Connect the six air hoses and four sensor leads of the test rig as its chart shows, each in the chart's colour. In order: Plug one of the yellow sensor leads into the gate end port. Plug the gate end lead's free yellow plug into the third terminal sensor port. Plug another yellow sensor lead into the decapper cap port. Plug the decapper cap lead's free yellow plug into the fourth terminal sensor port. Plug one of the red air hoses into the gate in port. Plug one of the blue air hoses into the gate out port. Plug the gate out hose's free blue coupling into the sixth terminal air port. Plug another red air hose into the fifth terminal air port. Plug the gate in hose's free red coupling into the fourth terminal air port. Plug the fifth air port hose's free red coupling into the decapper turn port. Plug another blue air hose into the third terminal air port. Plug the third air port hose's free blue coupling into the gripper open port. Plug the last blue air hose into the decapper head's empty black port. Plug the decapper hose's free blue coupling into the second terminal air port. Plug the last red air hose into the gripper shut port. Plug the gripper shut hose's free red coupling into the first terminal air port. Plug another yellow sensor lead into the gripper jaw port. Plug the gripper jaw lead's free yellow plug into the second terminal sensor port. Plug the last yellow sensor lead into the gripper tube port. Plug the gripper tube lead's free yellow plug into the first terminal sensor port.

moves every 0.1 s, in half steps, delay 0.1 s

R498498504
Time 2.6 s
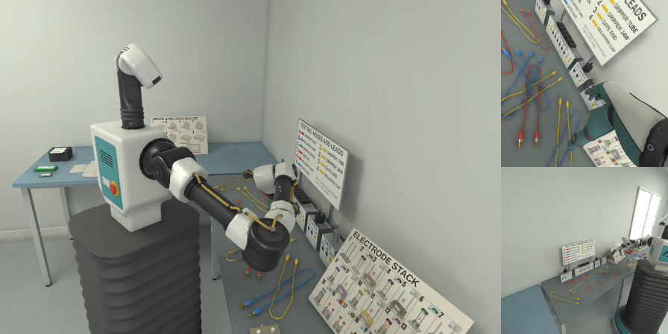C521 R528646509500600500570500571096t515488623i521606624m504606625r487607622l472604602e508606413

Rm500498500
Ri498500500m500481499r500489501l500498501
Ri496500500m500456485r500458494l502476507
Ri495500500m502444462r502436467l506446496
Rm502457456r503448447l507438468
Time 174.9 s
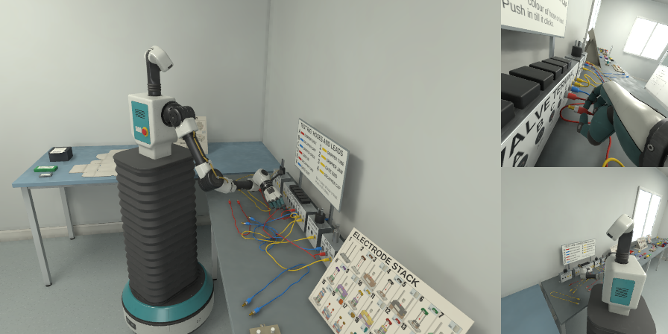C521 R550697616548583473509465407001t517535606i519557607m507545563r490544556l478542551e456655611

R518496503
R512496504
R510494504
R508494504
R510492506500502498500
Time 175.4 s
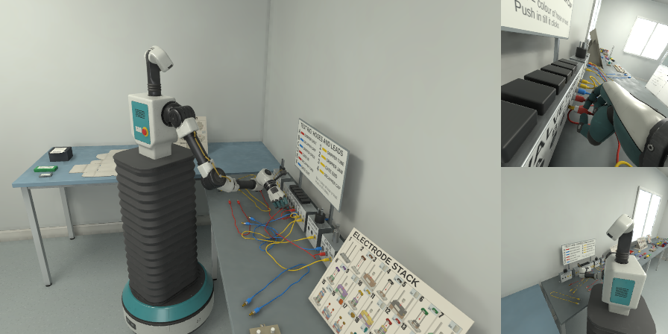C521 R553697616548583473509465407001t517535606i519557607m507545563r490544556l478542551e458655614

R514492507500506498500
R516494509500506498500t502512494i502489494
R518494509500506498500t504514493i503487493
R518496509502508496500t504516491i503485491
R520496509502508496500t505518490i504483489
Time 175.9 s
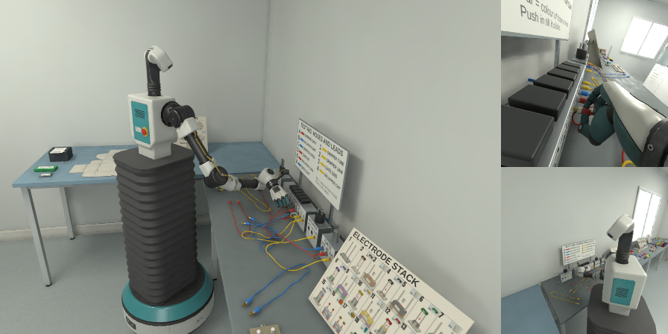C521 R556696617548583471504464407001t515535606i518557607m507545563r490544556l478542551e462654619

R514496507500506498500t505520488i504481488
R508494508t506521487i505480486
R506494508t506521487
R506496506
hold
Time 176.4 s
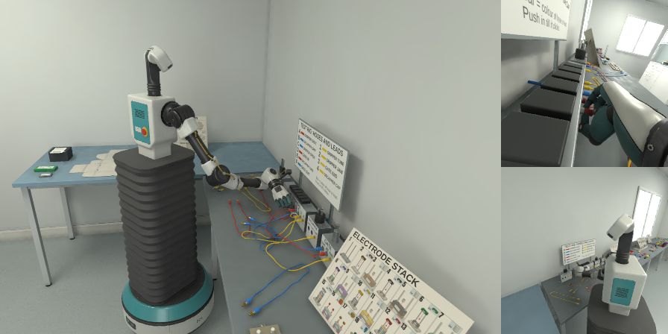C521 R557696618548582469501465406000t515536605i519557607m507545563r490544556l478542551e463654622

R506494504
hold
hold
hold
R514496505500496500500
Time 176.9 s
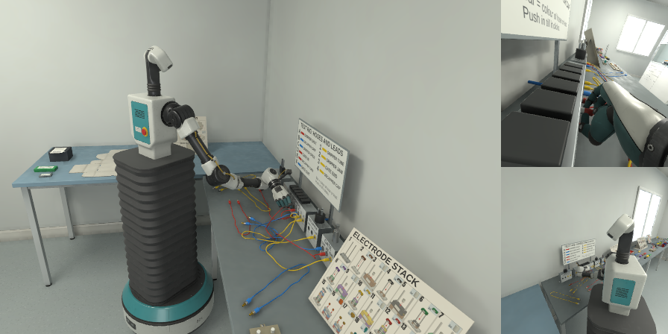C521 R558696617548582469501465406000t515536605i519557607m507545563r490544556l478542551e463654622

R520496507500494502500
R520496505500494502500
R516494503
R512494506
R510492506
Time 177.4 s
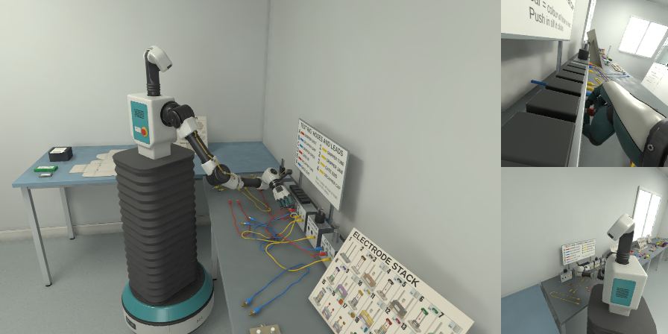C521 R559696618548583470503465407000t514536605i519557607m507545563r490544556l478542551e464654622

R510494508
hold
hold
R504496504t506516492i503484491
R498498502500500500500t502506498i501494498
R496498500t500499500i500501500
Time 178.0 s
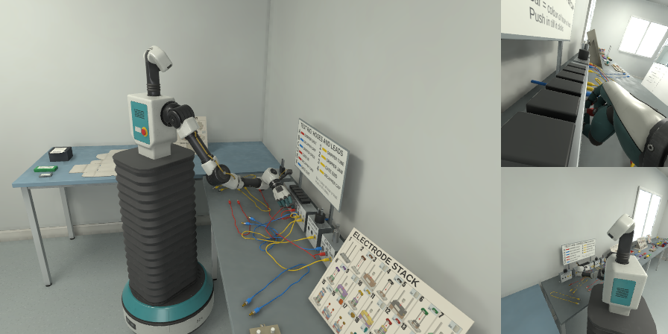C521 R559696618548583471504465407000t514536605i519557608m507545563r490544556l478542551e463654621

Rt499497501i499502500
Rt500496499i500503499
R494496500
R482498497500492502500
R470498493498484506500t500501500
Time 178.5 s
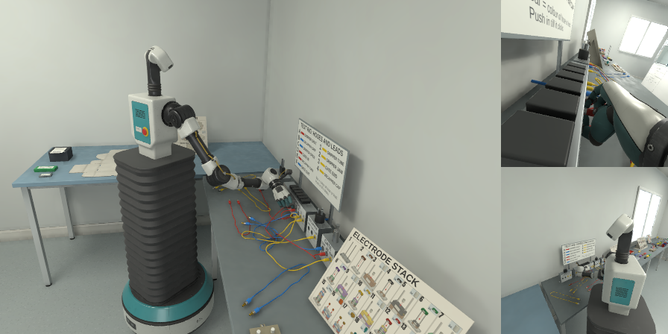C521 R558697618548583471504465407006t514532605i518561607m507545563r490544556l478542551e462654619

R466500491498480506500
R468500493500482506500
R478498495500488504500i499501500m500500501r500499501l500500501
R488496498t501499500m500499503r500499502l500499501
R494496500t502499501m500499506r500498506l501497503
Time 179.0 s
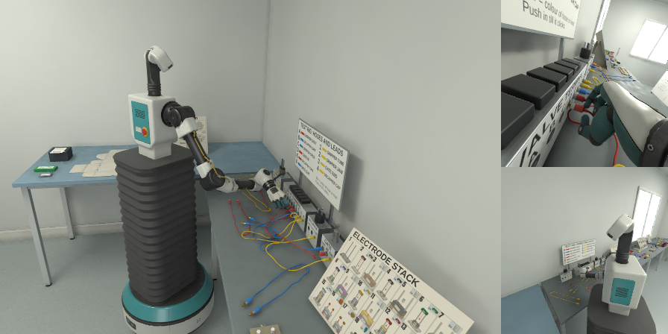C521 R552697616548585476518465408005t514533605i518561607m507545563r490543556l478542551e456654609

Rt503499501i500501501m500500506r500499504l500499504
Rm500500506r500500504l500499503
Rt502499501m500499505r500499504l500499505
Rm500499504r500498504
R498496502500498500500t501505500i501495500m499499503r500498504l501499504
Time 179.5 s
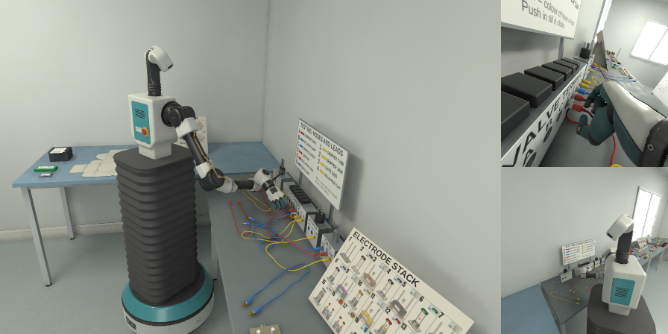C521 R551697616548585476518465408007t517531606i518563608m507544572r490541564l478539558e456654608

R498496500t500505500i500495500
R500496500498498500500i500495500
Ri500495500
Rt500501500i501495500
Rt500496500i501495500
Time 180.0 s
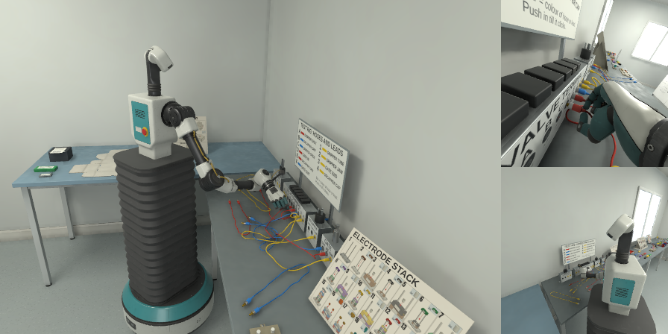C521 R552697616548585476519464409000t517537606i519556608m506543574r490540566l479539559e456654608

Rt500498500i500499499
Rt501507496i501492495m500500499r500500498l500501499
Rt501513493i502488492m501500497r500500497l501500497
R502498502t502513493
R506498506500502498500t501512494i502488493m500500497r500500497l501500497
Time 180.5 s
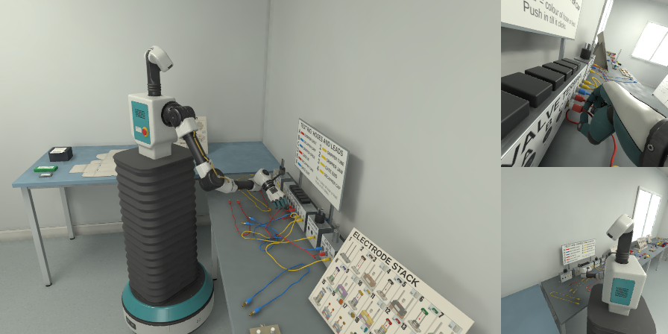C521 R552697616548585476519464409000t518537605i519552607m506543572r490540564l479539558e456654608

R510496510500504498500t502512494m500500497r500500497l500500497
R516496513502506498500t502514493i502487492m500500497
R523494515502506496500t502516491i502484490m500500497r500500497l500500498
R525494515500506496500t503518489i503483488m500500497r500500497l500501498
R525494515t504518489i504482487m500500497
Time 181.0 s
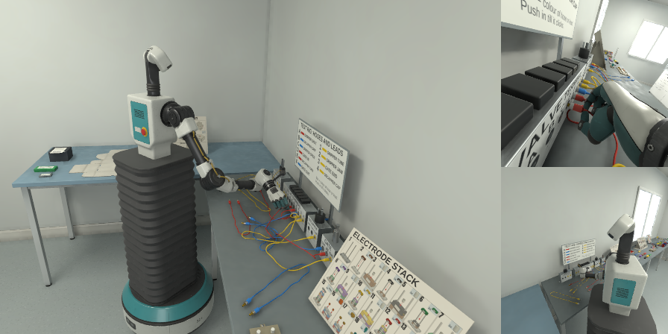C521 R552697616548584474513464408000t517540604i519552606m506543567r491540559l479539554e458655613

R525496515m500500497r500501498l500501498
R524494513t504517490m500501498
R522494511502500500500i504482488m500501498l500501499
R516490511r499501499l500501499
hold
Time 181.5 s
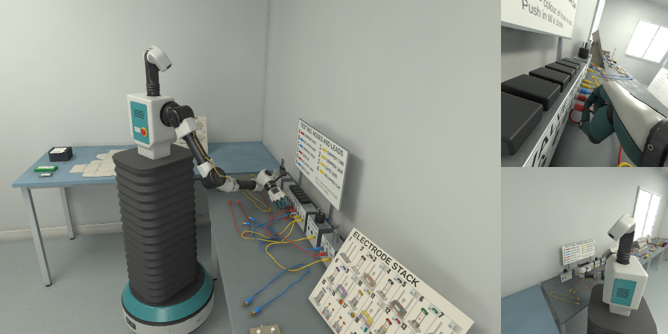C521 R554698616548584473511464407000t517541602i519553607m507544563r490541557l478541552e459655615

hold
R510490508500494500500t504516491i504481487m500501499r500501499l500501500
R504490504500490502500
R498490500498488504500
R492486498498490504500r500501500
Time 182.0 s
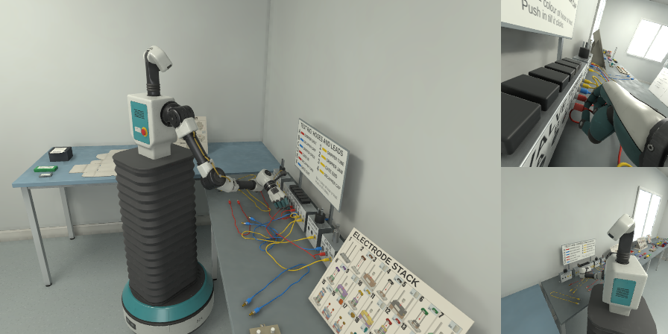C521 R553698616548584475515464408000t517542603i520550606m507545562r490542556l478542551e458654612

R494486502t502509494i502490492m500500502r500500501l501499501
R498486504t501498500i500503498m500499507r500499506l501499503
R502486504t500490502i498512501m500499510l501498507
R502488504t501489503i498513501r500499504
Rt501489503i498512501m500500505r500500502l500499504
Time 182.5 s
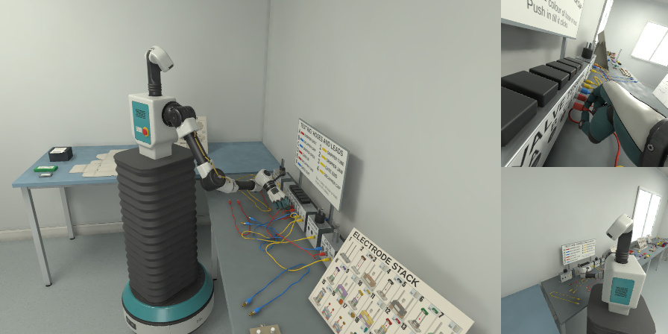C521 R553696616548584476518464409002t517535606i518559607m507544571r490541562l479540557e457654610

R498498502500500500500t500495501i499505501r500500502l500499502
R496496502t500499500i500501500m500500502
R496490504t500502499i500498500r500500502l500500501
R492480506r500500502
R488470510t500498500i500502500
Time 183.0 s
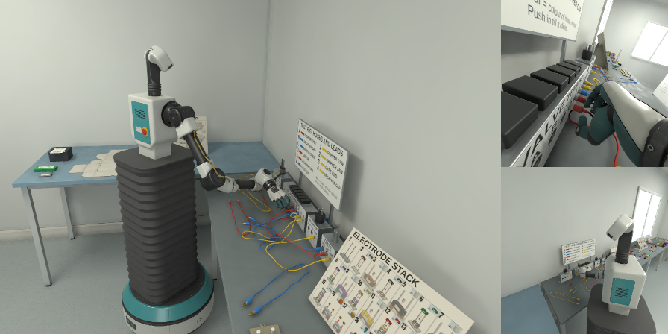C521 R553696617548584476518464409008t518531607i518563608m507544574r490541564l479539559e457654609

R478468511500496500500
R470468513502490500500r500499501
R459470523506476502500
R454470544508460504500t500499500
R450476570512446506500
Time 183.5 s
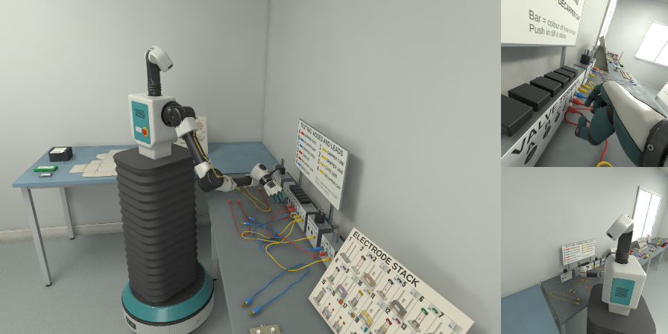C521 R547689621550585483528466410011t518529607i518566608m507544574r490540566l478539559e453651599

R455484590512438508500
R460492601514432509500
R466498605512430512500
R468500607512430512500
R468502609510430514500
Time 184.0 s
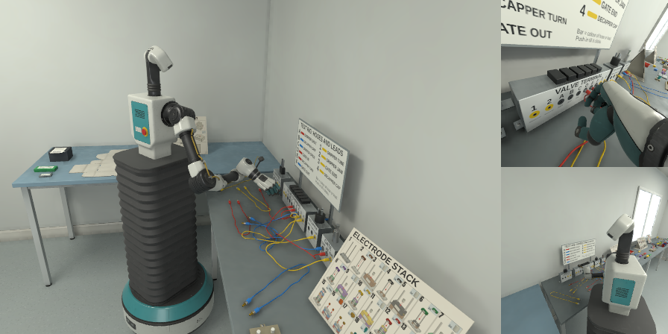C521 R537687644543589517572478434012t518528607i518566608m507544574r490540566l478539559e447648589

R466506609508430514500
R468508609507430516500
R468514607507430516500
R472520603505432516500
R475528589502440514500
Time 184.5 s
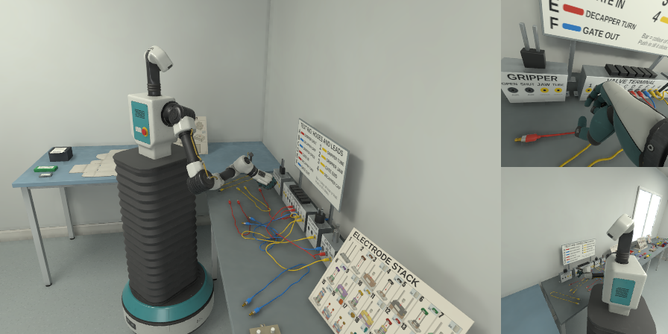C521 R528689670514591540598491484012t518528607i518566608m507544574r490540566l478539559e446650592

R481532575500448512500
R484536557500462510500
R489534542500474506500
R493524526500486504500
R496516514
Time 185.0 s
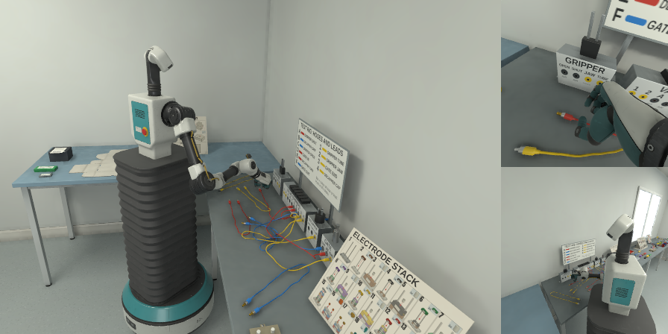C521 R523698685493591541598500518012t518528607i518566608m507544574r490540566l478539559e446656602

R498506506500498500500
R498504504
hold
hold
hold
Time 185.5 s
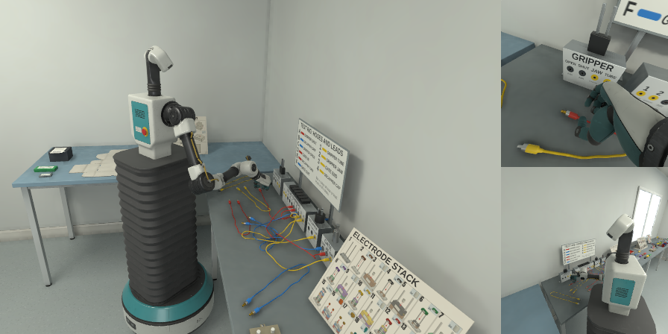C521 R522700686492591541598500520012t518528607i518566608m507544574r490540566l478539559e445657603

R494506512
R491518520500498500500
R491530526
R493536522
R495534514
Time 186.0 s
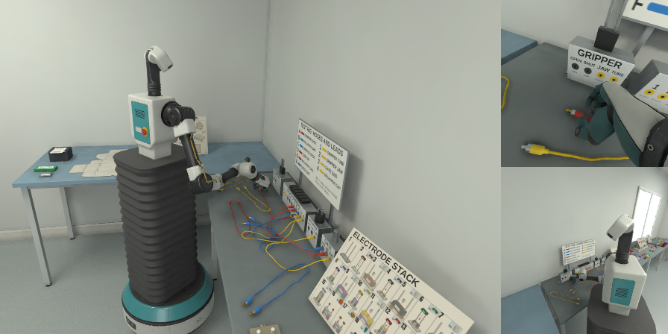C521 R521706690491591541598500521012t518528607i518566608m507544574r490540566l478539559e442660609

R496528504
R498518500
R498510498t500505500i500495500
R498504500
Ri500495500
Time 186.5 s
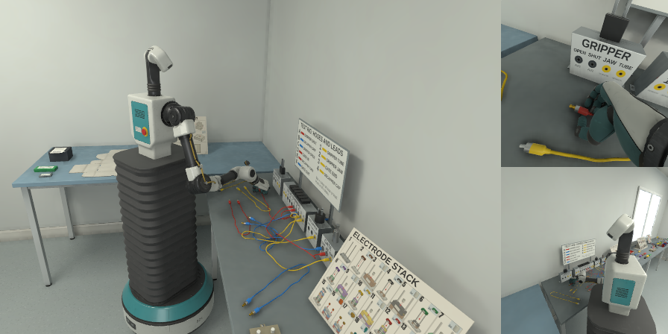C521 R521709690492591542598499521006t518532606i518562608m507544574r490540566l478539559e440661611

Ri500495500
Ri501495500
Rt499502500i501495500
Rt499501499i500497499
Rt501510495i502490494m500500497r500501498l500500498
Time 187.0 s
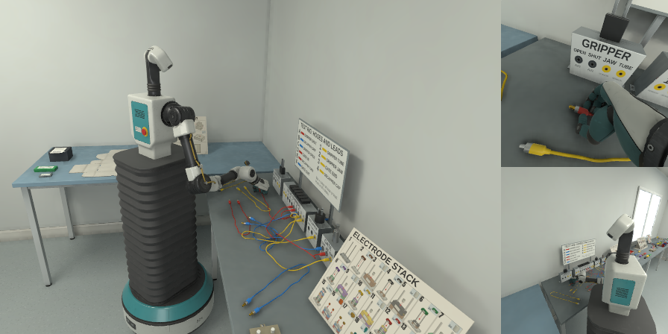C521 R521709690492591542598499521003t518533606i519557608m507544574r490540566l478539559e441661611

Rt502518489i504484488r500500497
Rt502521488i504482487m500500497l501500497
Rt502521488i504481488m500500497r500500497
Rm500500497r500500497l501501498
Rm500500497r500500497l501501498
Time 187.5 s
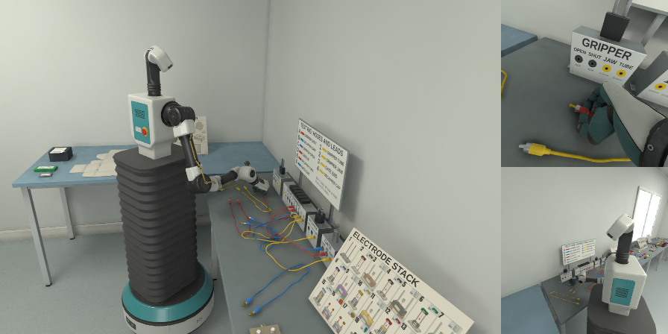C521 R521709690492591541598500521000t519535605i519556606m507544570r490540562l479540556e440661611

Rm500500497r500500497l500500498
Rm500500497r500500497l500500498
hold
Rm500500497r500501498l500501498
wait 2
R498496500m500501498r499501499l500501499
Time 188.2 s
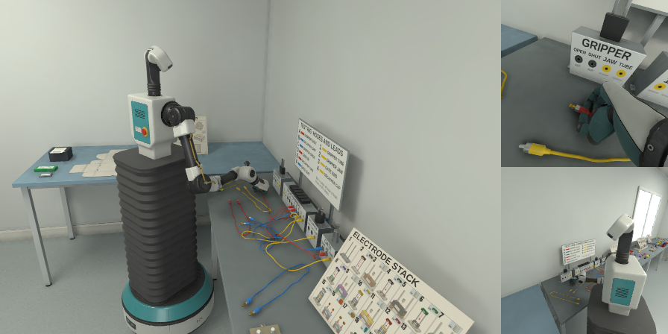C521 R521709690492591541598499521000t519535605i519556607m507544564r491541558l479541552e440661611

R498488500
R498480502
R498472502t501517490i503484490r500501499l500500499
R498462500t501512493i503488493m500501499r500501498l500501498
R500448498500504500500t501509496i502491496
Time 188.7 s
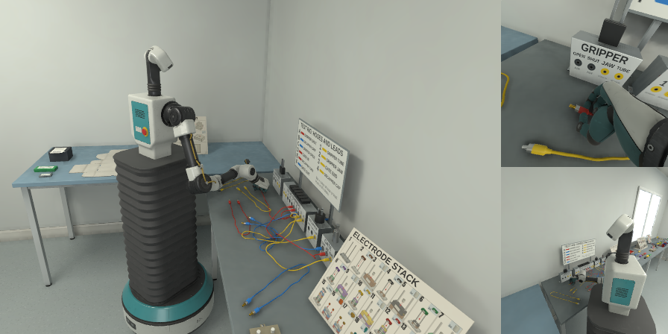C521 R521705690491591541598500521001t518535606i519556607m507545562r490542556l478542551e441660609

R504434486500518500500r500501499
R505428470500534500500m500499500l500499501
R506436452500542500500
R508450444500544500500t501512494i500488493m500499501
R508466448498536500500t502514492i501486491
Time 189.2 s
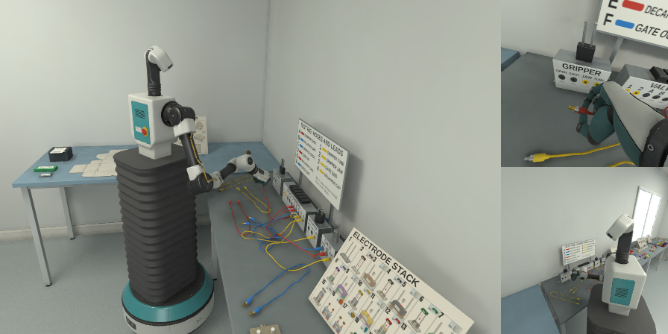C521 R523690682502591542600500495001t518534606i522556608m507545562r490543555l478542551e444656601

R509474460498528500500t502516490i500485489
R505484476500518500500t504516491i498486490
R502490488500510500500t503511494i500490494m500501499l501501499
Rt503509496i502492496
Ri502492496l501500500
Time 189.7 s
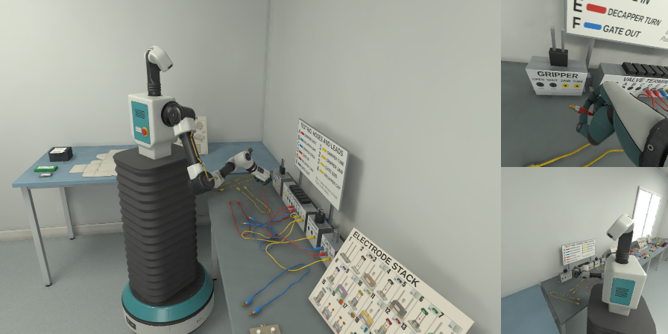C521 R524687675508591541598500481002t518534606i519556607m507546562r490543555l478542550e445653597

Rm500500501
hold
hold
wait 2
B497497500
B493493501
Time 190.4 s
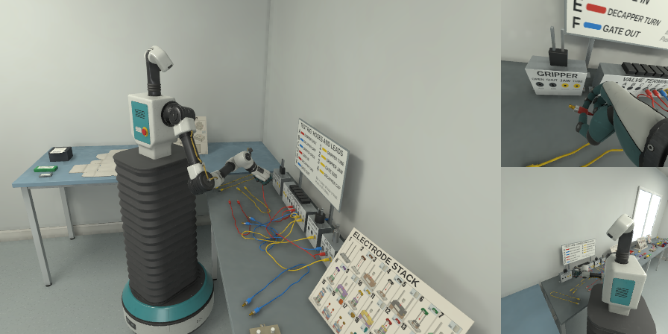C521 R524687675508591541598500481002t519534606i520557608m507546563r490543555l478542550e446653596

B487487502
B482482502
B478478502
B475475503
B472472504
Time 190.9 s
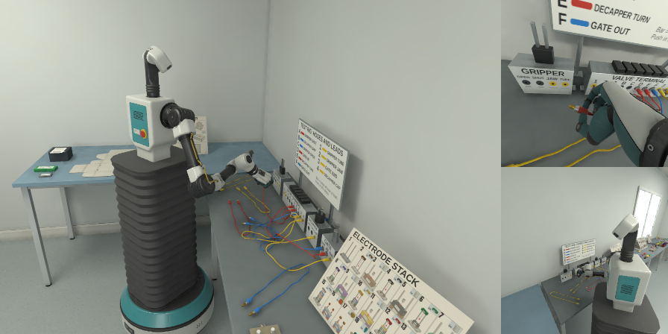C521 R525687662508591541598500482002t519534606i520557608m507546563r490543555l478542550e448653583

B470470504
B469469503
B470469503
B471471503
B473473503
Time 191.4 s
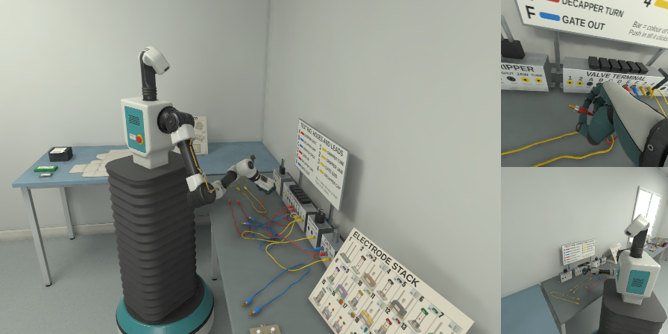C521 R528687642507591542599500483002t519534606i520557608m507546563r490543555l478542550e451653562

B476476503
B481480503
B485485502
B490490501
hold
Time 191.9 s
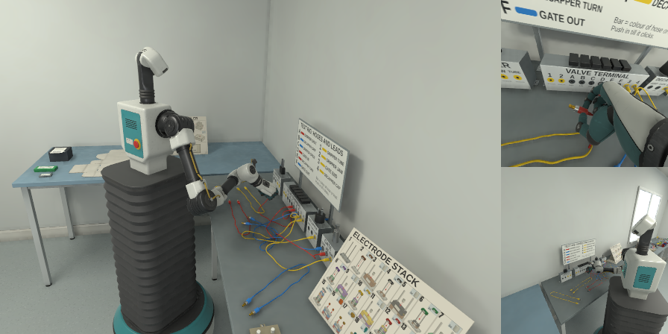C521 R529687629507591542599500484002t519534606i520557608m507546563r490543555l478542550e452654550

hold
hold
hold
hold
hold
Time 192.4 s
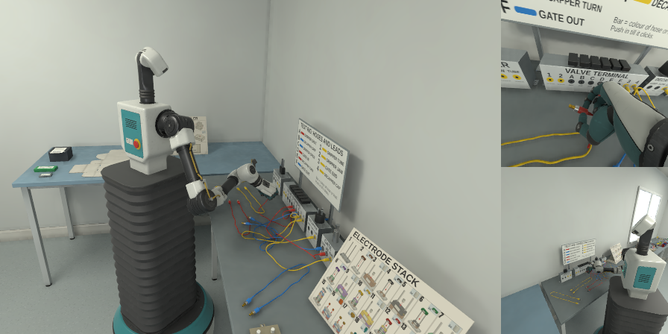C521 R529687630507591541599500484002t519534606i520557608m507546563r490543555l478542550e453653549

R502496488500502500500
R505494476500506498500
R510494454500516496500
R516494433498526492500
R519494415498538488500
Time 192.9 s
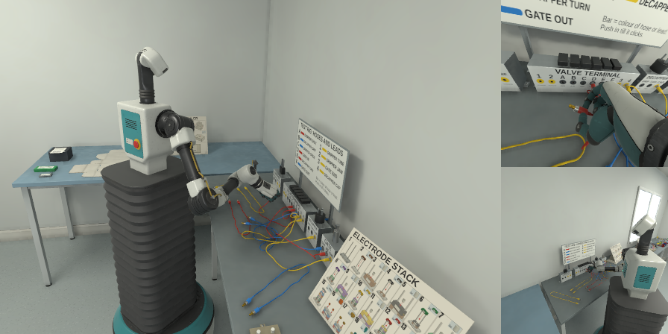C521 R531686622513591540597498474002t519534606i520557608m507546563r490543555l478542550e456647541

R523494403496546486500
R524496397494550486500
R526496393494552486500t502512494i501488493
R526498391492554486500t502514492i501486491
R526500393492554488500t502516491i502485490
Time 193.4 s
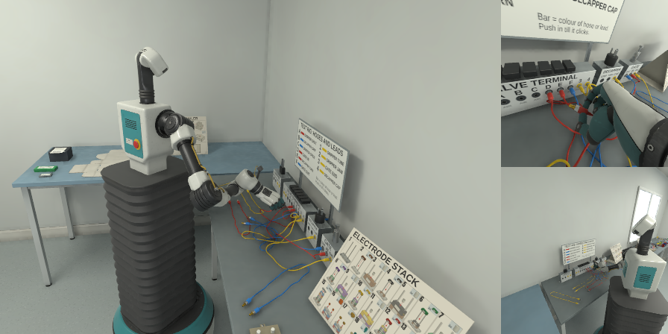C521 R538686596537589526578486439002t520534606i520556608m507546563r490543555l478542550e460634530

R526504391490554488500t503518489i503483488
R526506393488552490500t503520488i503482487
R528512393486554491500t502521488i504481487
R530516399486554491500
R539526409486552493500
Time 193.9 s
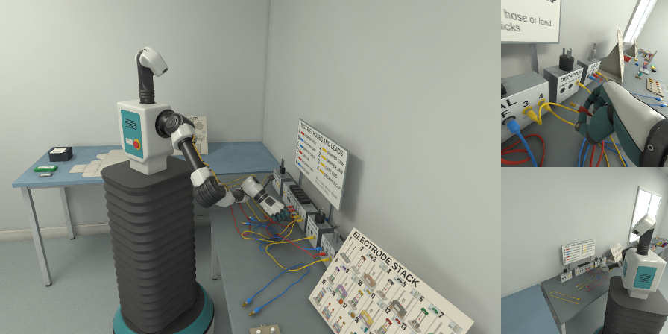C521 R546689566551586495539472412001t521535605i519556607m507546563r490543555l478542550e462633531

R547530428488546494500
R550532456490538496500
R547528482492530498500
R540522499494520498500
R532514505496512500500
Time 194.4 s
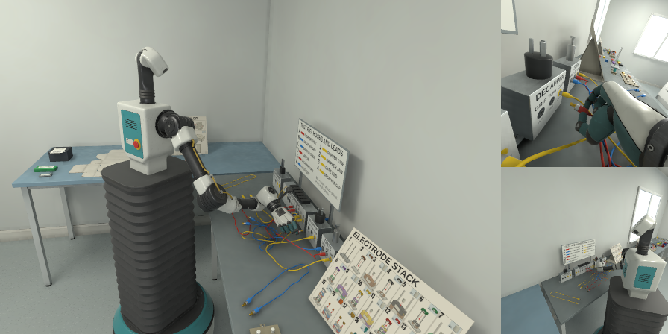C521 R557696557549584476515466407001t521535605i519556607m507546563r490543555l478542550e464647548

R522508505t501516491i504484489m500500499
R516504505498502500500t500512494i502488493m500500498r500501499l500501499
Rt500508496i502491495m500500499
R504498502500500498500
Ri499490494r500500501l500499501
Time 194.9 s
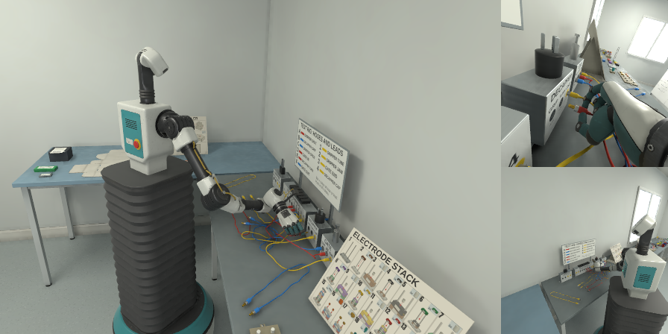C521 R561697557548584474512464407002t520534606i520556608m507546561r490544555l478543550e466649554

hold
hold
hold
hold
R504496502498494502500
R512494502498490504500
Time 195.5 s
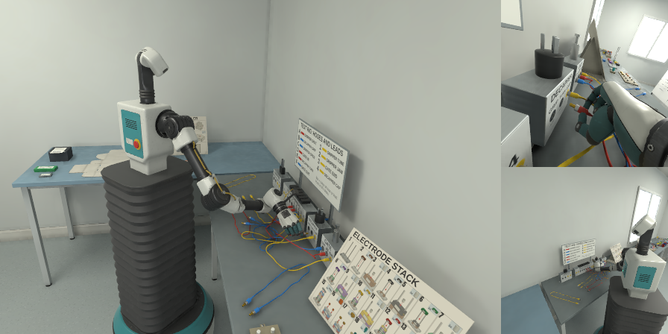C521 R561697557548584474512464407002t520534606i519556608m507546562r490543556l478542551e466649554

R516494501498490504500
R516496501
R514496504
R510496504
R510494506
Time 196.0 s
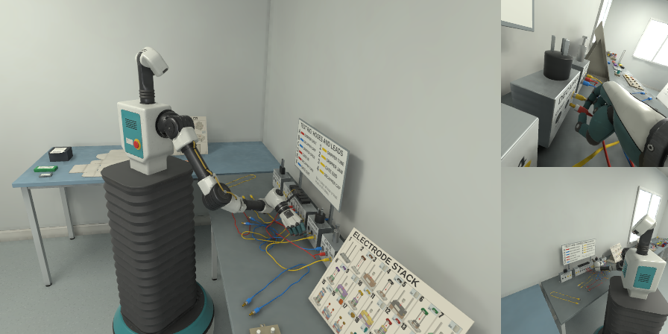C521 R564697557548585476518464408002t520534606i519556608m507546562r490543556l478542551e468648555

R508492504500502500500
R512492504500506498500
R514492505502512494500t500510496i502490494m500499501
R518494507502516492500t501513494i503488492
R520492511502516494500t502515493i503486491
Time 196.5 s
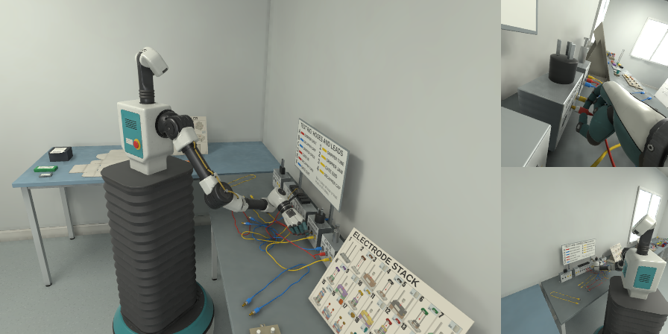C521 R567697558548583474511464407001t517534606i519556607m507545562r490543556l478542551e470649561

R520494511500514494500t504517491i504484489
R522494511500512494500t505519489i504482488
R520494511t506521488i504481487
R518492511t505520487
R514494509t505520488
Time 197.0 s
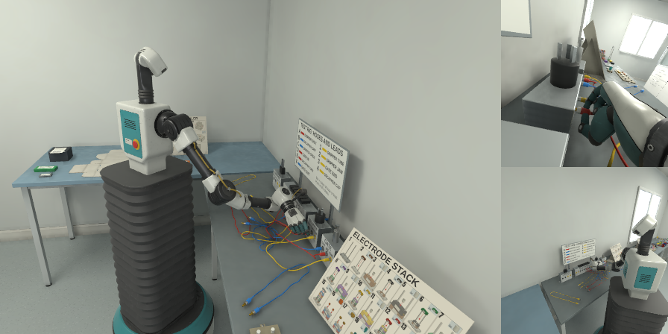C521 R569696559548582469502464407000t515535605i519556607m507545562r490543556l478542551e473650568

R510496508
hold
R510494506
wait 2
R512494508
R514494507500498500500
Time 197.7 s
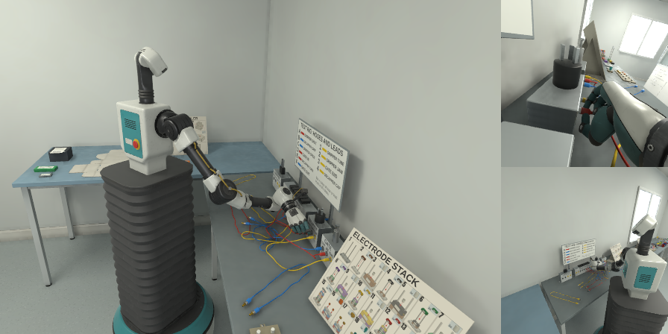C521 R569696559548582469502464407000t514536605i519556607m507545562r490543556l478542551e473650568

R508494504500490502500
R502494502500480506500
R494496498498476508500
R490496496498480508500t504515492i503485491
R494496498498488506500t500506497i501494497
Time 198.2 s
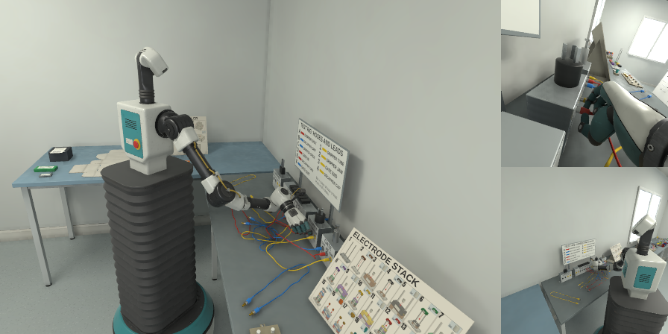C521 R569696559548584475515464408000t516535605i519556607m507545562r490543556l478542551e470649560

R498496502t498499500i500501500
Rt498497500i500503500
R500498502t498495500i500504499
Rt500494501i499506500m500499505r500498503l501498504
R500496502t502496500m500499506r500499503l500499503
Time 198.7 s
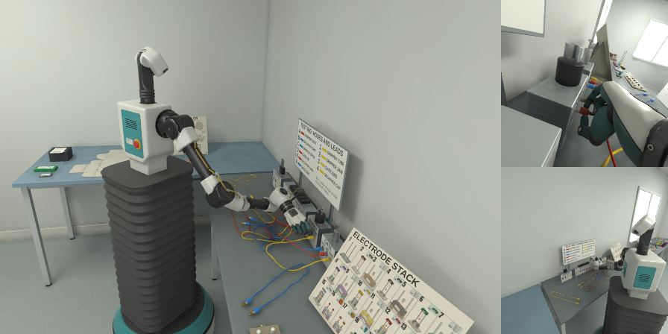C521 R569697558547585476517464408009t514529606i518563607m507544565r490542557l478541552e470649559

R496490502t503499500i499503501m499501507r500498506l501498506
R494486504t502501500m499500506r500499503
R492478506m500500505r500497504l500500503
R490470510500498500500t501499500i500502500m500500502r500498503l500500502
R476464513496488500500m500500502r500499503
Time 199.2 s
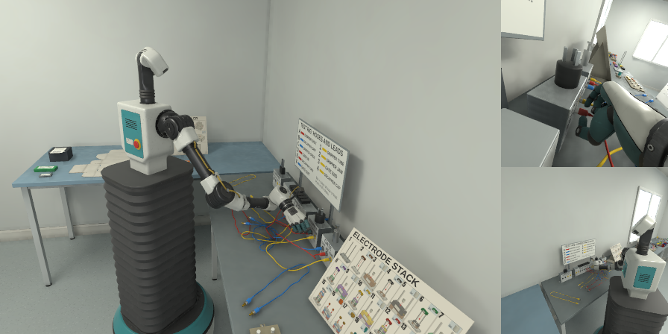C521 R568692560548585476518464409011t517529606i518565608m506544572r490539563l478540558e470648557

R459464517492476504500i500501500l501500502
R439470528488460512500r500501502
R429474543489446522500m500500501l501500501
R428486555489438534500
R434494564488434544500
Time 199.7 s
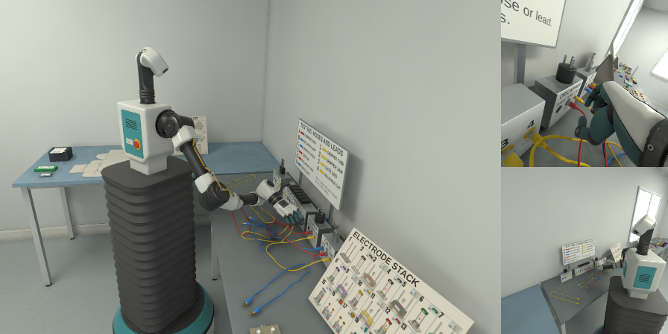C521 R554687567543589485552462423012t518528606i518566608m506544574r490540566l479539559e465638538

R445502572486434551500
R453506574484434553500
R457508572484436555500
R458508570486436555500
R456508564486436553500
